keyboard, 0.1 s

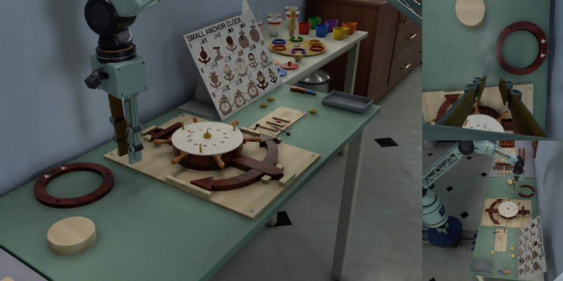R -213 563 1037, 2 100 0, -65 1 76, 42. Base. Camera 657, -1 46 89, 100 1 0

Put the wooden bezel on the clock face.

> a18 f6 s14 q3
